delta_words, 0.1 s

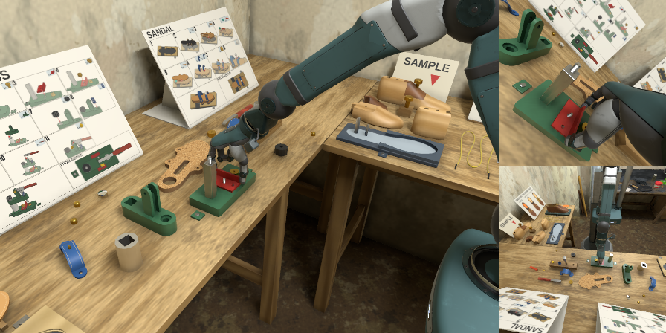R -36 512 745, 3 100 2, -85 1 53, 40, tips 14 8 124, 15 83 125, 6 45 63. Base. Camera 554, 2 55 83, 100 -3 0

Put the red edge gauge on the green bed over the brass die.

R down 1 tipaway 0 close 13t499499500i500501500m500500501 B500500500
